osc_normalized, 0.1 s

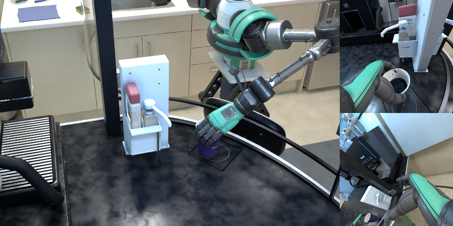R 437 -51 459, -8 93 -36, 98 2 -18, 96, tips 15 -12 123, 21 106 124, 4 106 125, -13 107 122, -28 104 102. L 316 528 116, 18 -43 -88, -93 -37 -1, 67, tips 16 -7 124, 21 -88 125, 4 -90 125, -13 -86 122, -27 -86 109. Camera 722 1474 902, -23 -78 -58, -96 27 1

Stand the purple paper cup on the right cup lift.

[0.000, 0.000, 0.000, 0.000, 0.000, 0.000, -1.00, 0.000, 0.000, 0.000, 0.000, 0.000, 0.000, 0.000, 0.000, 0.000, 0.000, 0.000, 0.000, 0.000, 0.000, 0.000, -0.057, -0.022, -0.021, 0.004, 0.012, -0.019, -0.09, 0.000, 0.000, 0.000, 0.000, 0.000, 0.000, 0.000, 0.000, 0.000, 0.000, 0.000, 0.000, 0.000, 0.000, 0.000]
